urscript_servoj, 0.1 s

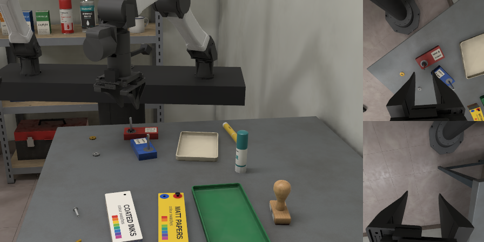R joints -1 28 92 61 89 3, 399 -304 879, -1 1 -100, 7 100 1, 75. L joints 25 50 52 78 90 8, 447 111 894, 0 0 -100, 30 95 0, 41. Camera 1525 306 1282, -93 -5 -37, -6 100 0
servoj([-0.0228, 0.4845, 1.6102, 1.0561, 1.5608, 0.0495]) # right
rq_move(0) # right
servoj([0.4428, 0.8656, 0.9162, 1.3564, 1.5734, 0.1345]) # left
rq_move(116) # left

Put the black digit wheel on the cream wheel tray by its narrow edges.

servoj([0.4463, 0.8871, 0.9201, 1.3493, 1.5755, 0.1318]) # left
